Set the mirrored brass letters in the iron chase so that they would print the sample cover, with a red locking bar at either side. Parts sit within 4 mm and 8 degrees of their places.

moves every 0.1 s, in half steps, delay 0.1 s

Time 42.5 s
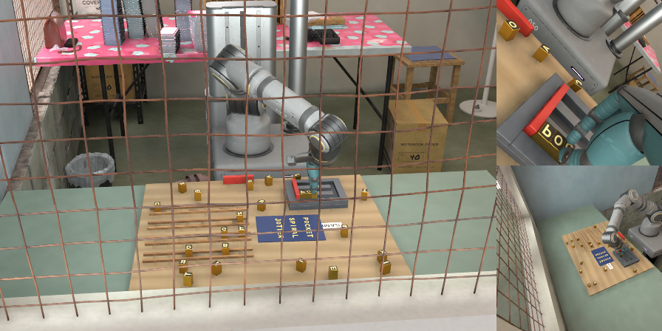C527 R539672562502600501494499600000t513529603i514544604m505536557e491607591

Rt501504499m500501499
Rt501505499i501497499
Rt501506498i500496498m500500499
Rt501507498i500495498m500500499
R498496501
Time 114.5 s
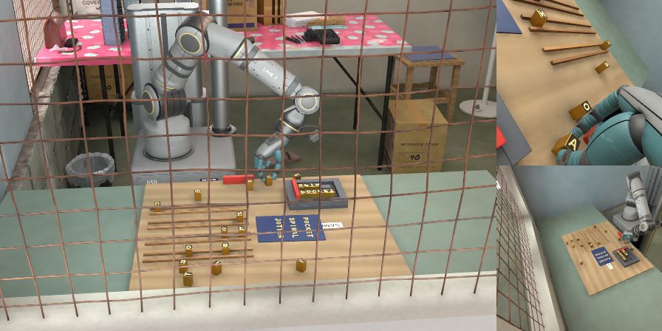C527 R512677585500600500407500464006t513525604i513552605m506536562e469592610

R499498498t501509498i501491497m500500497
R499492498t501513496i502488496
R497468499
R499446498500498500500t501513496i502488496m500500497
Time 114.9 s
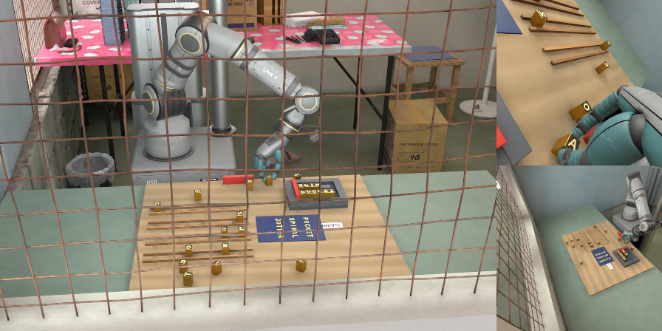C527 R512677585500600500407500464004t513526604i513550605m506537560e469592610

R512436493497484499500
R531442486496466500500m500500497
R555462475491440500500t501512496m500500497e505500504
R571482467489422501500
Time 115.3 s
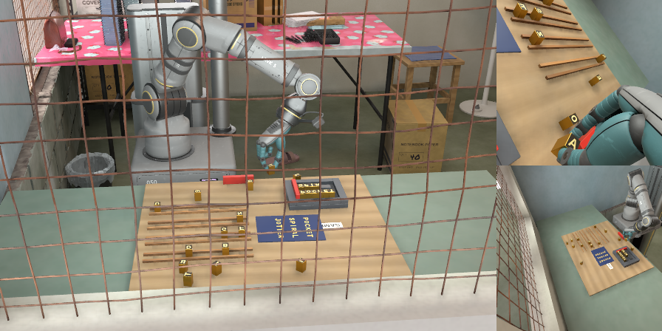C527 R515667584500600499410500456004t513527604i513550605m506537557e467589613

R581496461488410504500
R586500461487404505500m500500498
R587500460486402508500
R586498461486404508500
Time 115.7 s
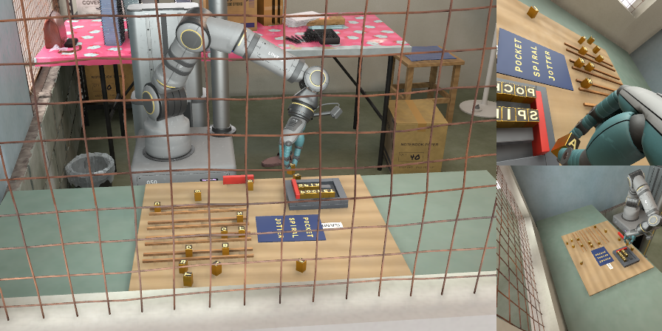C527 R528665578500600492443494418004t513527604i513550605m506537555e469590613

R577500466489414508500m500501499
R564502470490428507500
R545506478491448505500
R530508484493464504500
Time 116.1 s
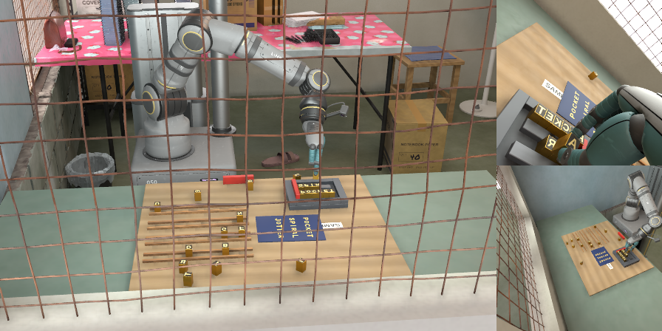C527 R542665572500599485492486401004t513527604i513550605m506538553e469591612

R516508491496480502500
hold
hold
hold
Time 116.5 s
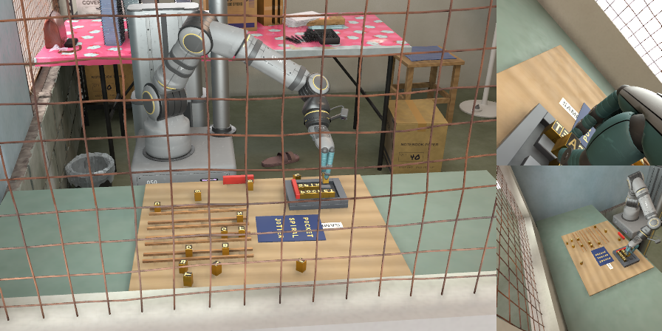C527 R547667570501598483509483402005t513527604i513550605m506538553e470592611

hold
R499504498
R499508498
R500512500500502500500
R498512501
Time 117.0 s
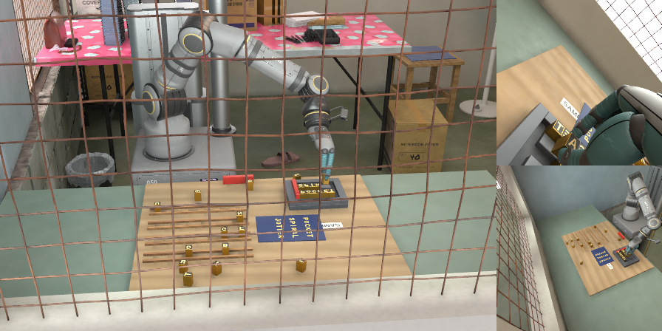C527 R547667570501598483509483402005t513527604i513550605m506538553e470592611

R498512501
R497512499
R497512499
R498512501
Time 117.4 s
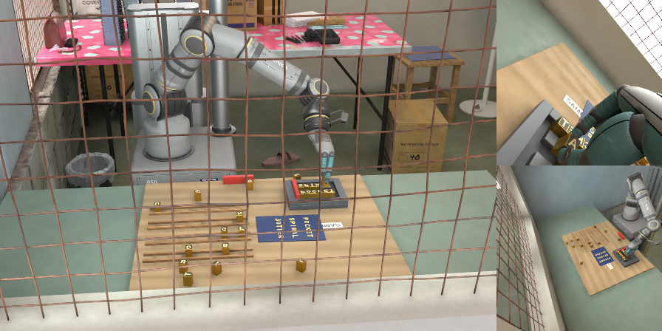C527 R547670570501598483508483402005t513527604i513550605m506538553e471593611

R497508504
R498506505
R498506505503500501500
R497506499509500500500e495506487
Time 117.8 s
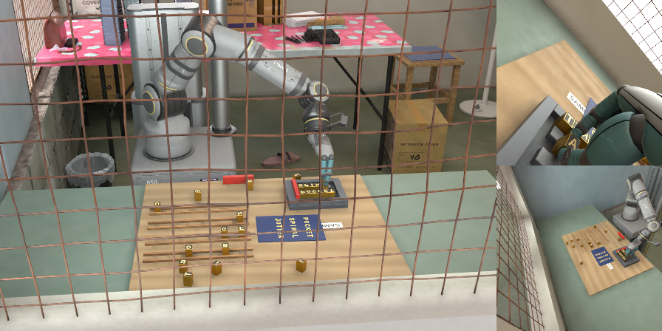C527 R547672570501598483508482402005t513527604i513550605m506538553e472593610

R496508493519500501500
R494508489523500501500
R493508490526500502500
R491504491519500501500t501506498i501494498
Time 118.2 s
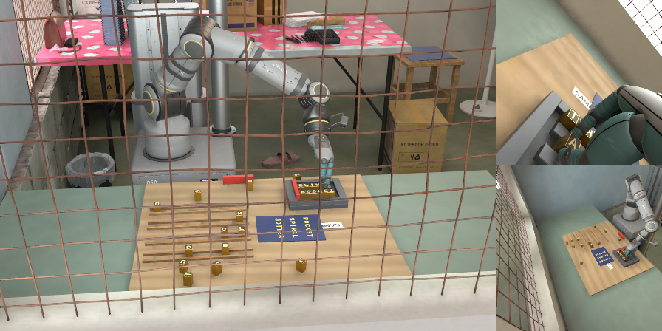C527 R546673570500600491508491401004t513527604i513551605m506538553e471595608

R494500494512500501500t500501500i500500501
Rt500499500i500501500
Rt500499500i500501500
Rt500498500i500501499
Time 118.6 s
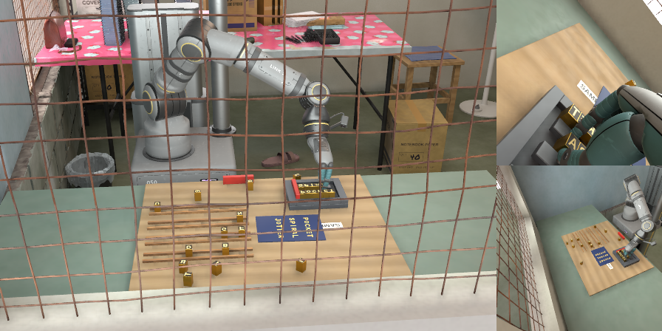C527 R546674569499600500508500400006t513526604i513552606m506538553e470595606

hold
R497498499i500501500
hold
R497488499t500501500
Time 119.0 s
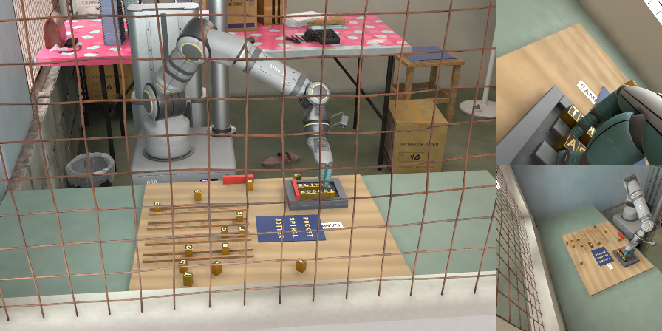C527 R546674569499600500508500400009t513524604i513553605m506538553e470595606

R497470499
R494456485498496501500t500501500i500501500m500499502
R490452460496488505500t500499500m500499503
R482462424490474510500t500497500i500504500m500499506
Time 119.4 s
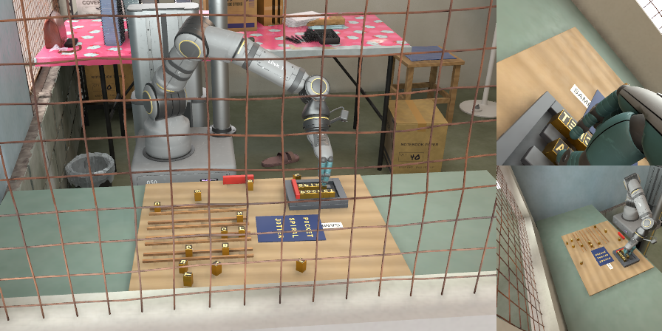C527 R545669568499600499509499400008t513525604i513554605m506537554e468594607

R472478388485462515500t500496500m500498504
R466492364483452518500m499500505
R463500352482450521500m499501504
R461500348483448523500m500500502e475532445
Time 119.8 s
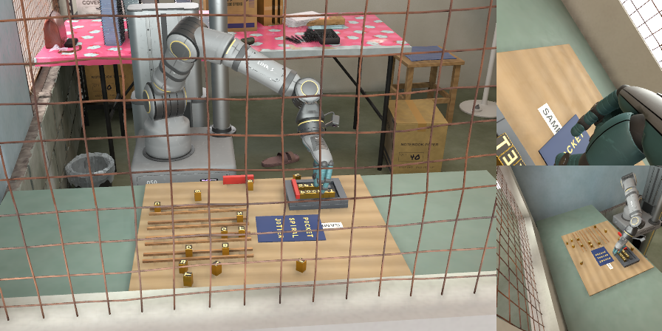C527 R541665548491599490532493406013t513521604i513558605m505536560e464594604

R461500348484448525500m500500502e476542438
R461500348485450526500m500500501e478554434
R464500349486450528500
R464508358487454527500
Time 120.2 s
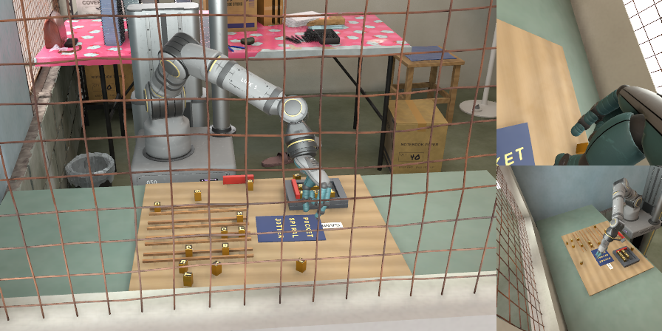C527 R534665521481595476561492421013t513521604i513558605m505536562e460601593

R469520376488460525500
R475534402491468521500
R482542433494478514500
R487538459496486509500
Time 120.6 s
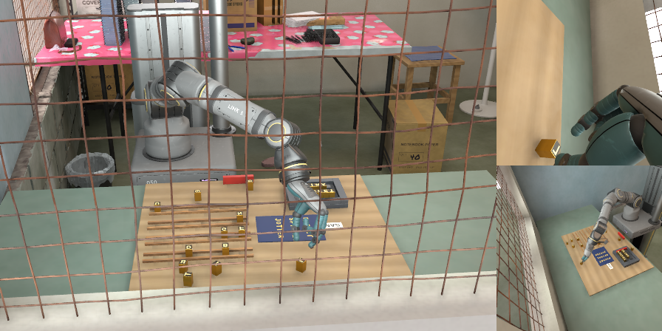C527 R529669500474590466578498437013t513521604i513558605m505536562e461614584

R494522480
R497508495
hold
R498500501500500500500
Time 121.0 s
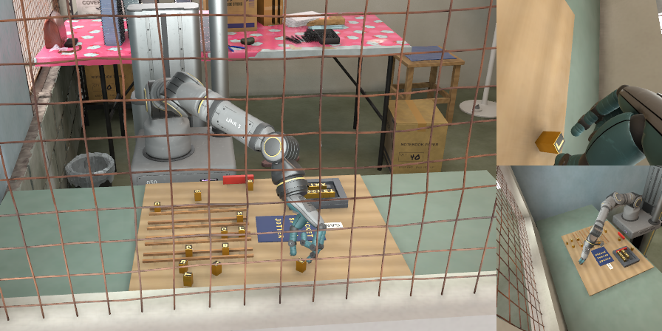C527 R528673496473589463581500441013t513521604i513558605m505536562e462620581

hold
hold
R500510500500496500500
R501522502500494500500t500501501i500498500
R500524500t500502500i500496499
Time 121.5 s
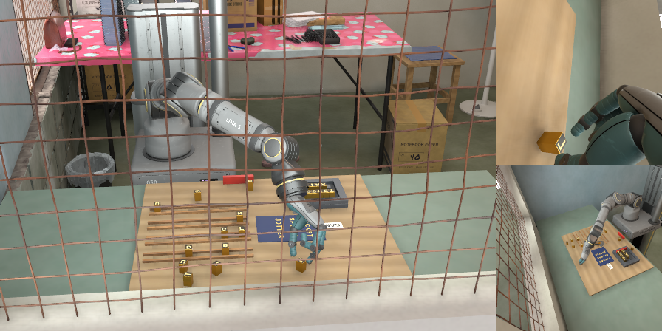C527 R528674496473589463581500442013t513521604i513558605m505536562e462620581

R500516500t500501500i500498500
Rt500505500i500496500
R498502501
Ri500495500
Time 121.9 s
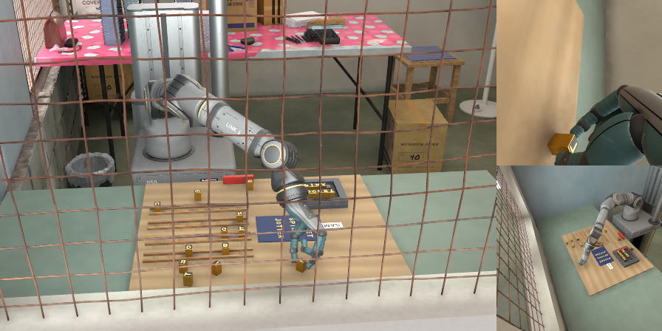C527 R528677496474589463582500443009t513524604i513554605m505536562e462622581

Rt500505500i500495500
Rt499500500i500497500
Rt500505498i500496498
R500496500t501510496i502491496m500500498
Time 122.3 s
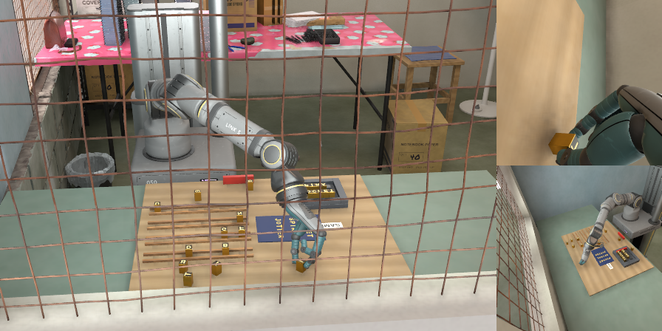C527 R528677496474589463582500443006t513525605i513552606m505536562e462621581

R500490500t501515495i502488495m500500497
R500468500
R500446504t501513496m500500497
R505436527499508498500
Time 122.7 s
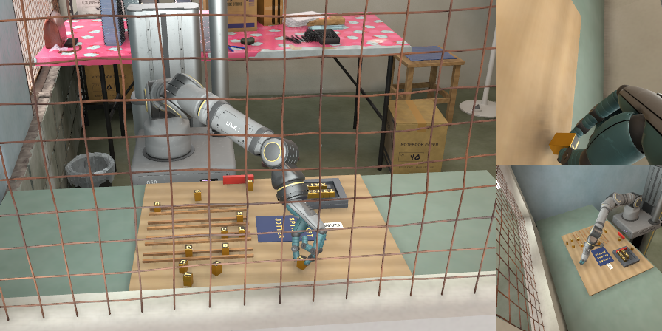C527 R529674496474589463582500443004t513527604i513551605m505536559e462621581

R517440557497518499500m500500497
R530462598495534498500e517428548
R540480629493544499500e532430560
R545494646490552499500m500500497e544442565
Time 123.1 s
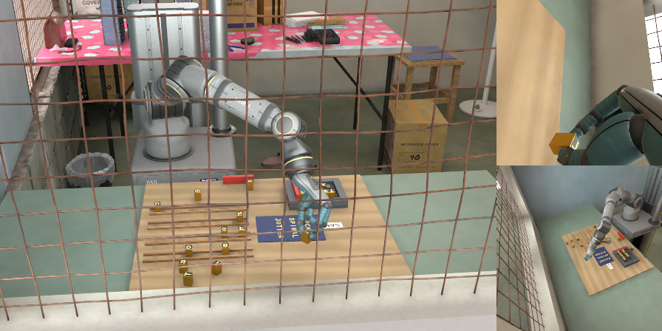C527 R532666508470589465574498433004t513527604i513551605m505536556e463612586

R546496653489554497500
R548498653488554495500
R547500654490554494500
R547500654490554494500t502513496m500501499
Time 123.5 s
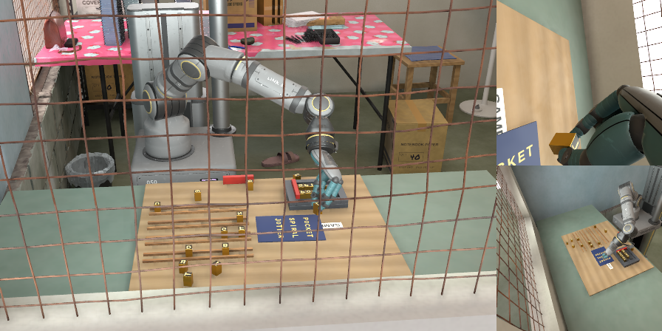C527 R540665534462587470549492413004t513527604i513551605m505537554e471603597

R546498653490552494500
R542500637493546495500
R535502615494540494500
R525506584495530496500e545536525
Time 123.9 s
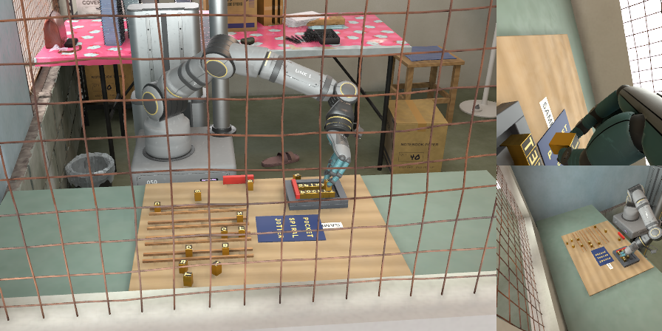C527 R548665560457587477521485403004t513527604i513551605m505538553e483605607

R517508557496520497500e532530517
R507508530
hold
hold
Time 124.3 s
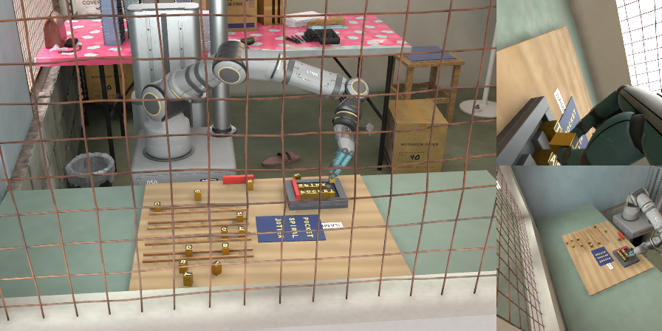C527 R551666570456588480509482402004t513527604i513551605m505538553e490610611

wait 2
R497504499
R497508499
R497512499
R497512499497502499500
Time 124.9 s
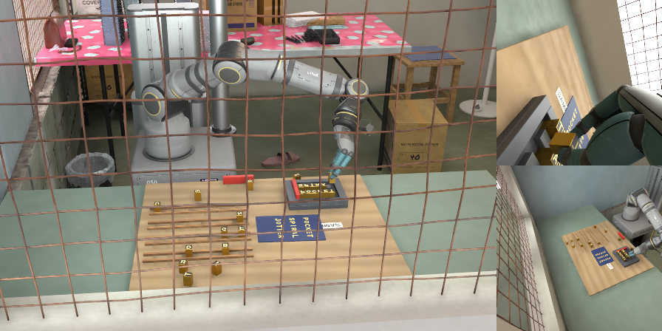C527 R551667570456588480510483402004t513527604i513551605m505538553e490610611

R497512499
R498512501
R498514501
R498512501
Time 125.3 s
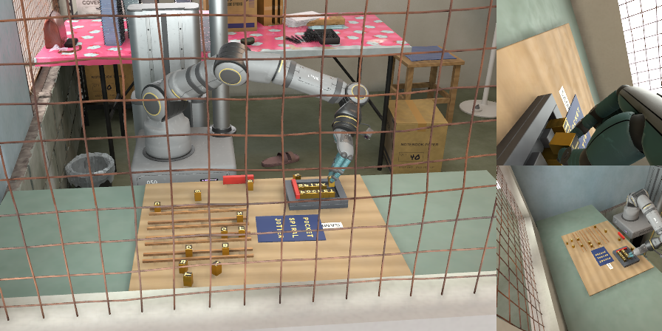C527 R551670570456587479509481402004t513527604i513551605m505538553e491611611

R498510501
R497506504
R498506505
R497506504504500500500
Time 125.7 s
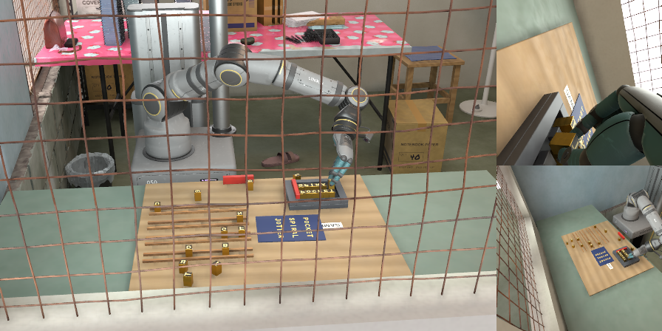C527 R551672571456587479509481402004t513527604i513551605m505538553e491612611

R496506497514500501500
R494508494522500502500
R493508490526500502500
R493508490523500501500t501509497i502490497
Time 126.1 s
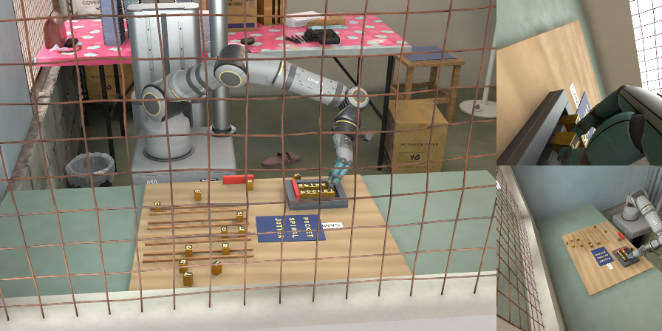C527 R550673571455588485509488401004t513528604i513551605m505538553e491612610

R494504492516500500500t500503499i500497499
R495500496t500499500i500501500
Rt500499500i500501500
Rt500498500i500502500
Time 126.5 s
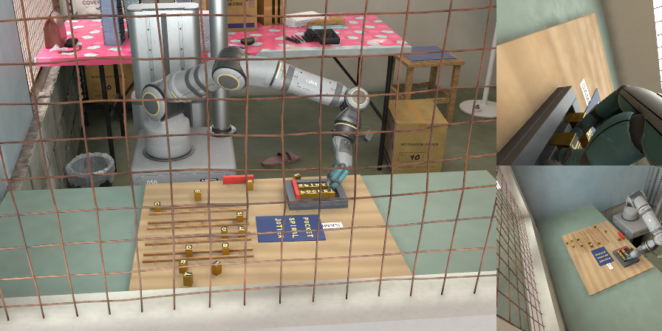C527 R550674570455589495509499400005t513527604i513552605m505538553e490613607

hold
Ri500502500
hold
hold
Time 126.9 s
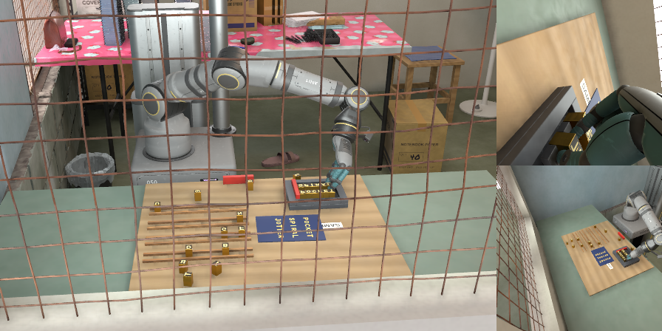C527 R549674570455589495509498400008t513525604i513552605m505538553e490613607

R497480499i499503500
R497460499503496501500
R493448504505484502500
R487454509508466502500t500497500i500502500m500499504
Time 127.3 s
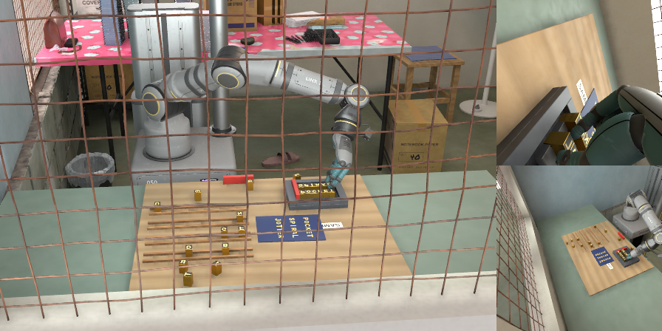C527 R549671570455589495509499400009t513525604i513555605m505538553e489612608

R478470519515440503500m500499506
R471484527520420503500t500497500m500500506e408422490
R466494530525408500500m500500504e395422491
R464496531527406499500i500501500m500500504e391432495
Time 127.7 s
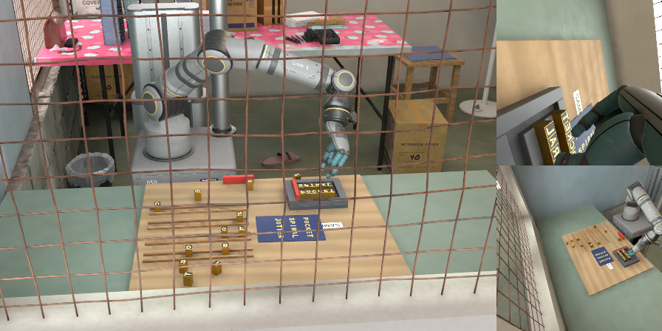C527 R547665572456589488539507408012t513522604i513557605m506536558e479601607

R464498531529406496500m500500502e392442501
R463498529530406493500m500500502e393458499
R463500529533406489500e394478484
R462500527535408486500e393508453
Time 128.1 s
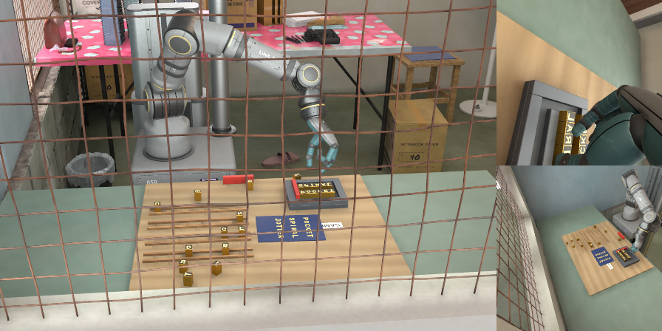C527 R541665578467592480583518447013t513521604i513558605m506536561e460590607

R463498524536410483500e390544418
R464496522536412478500
R468504517533422478500
R472520515532434478500
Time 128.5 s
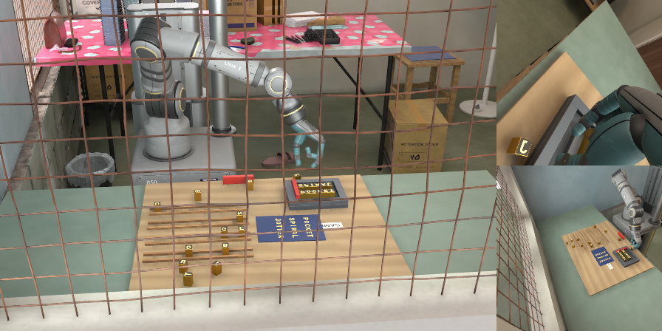C527 R535666583485598486599515503013t513521604i513558605m506536562e441594596

R481536510525452484500
R486542508517466489500
R491530505
R495516503504492498500
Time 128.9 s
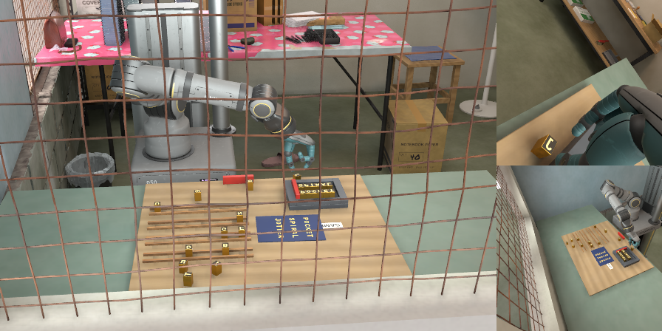C527 R532671586499600498593502537013t513521604i513558605m506536562e432611582

R498504501
hold
hold
hold
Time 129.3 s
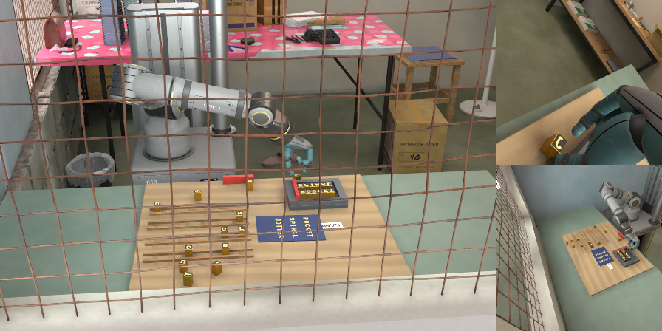C527 R531673586500600500592500540013t513521604i513558605m506536562e431614581

hold
hold
R500498500
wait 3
R496512505500498500500
R494524510500496500500t500501500
R494526510t500502500i500499500
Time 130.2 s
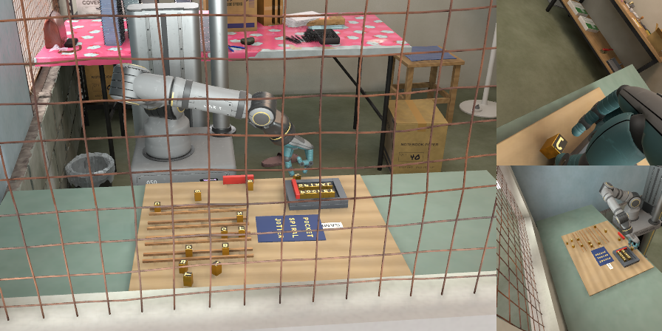C527 R531674587500600500591500540013t513521604i513558605m506536562e432614581

R496516505t501506499i501495499m500500498
R498508501t500503500i500497500m499500500
Rt500503501i500498501m500500501
Ri500499501
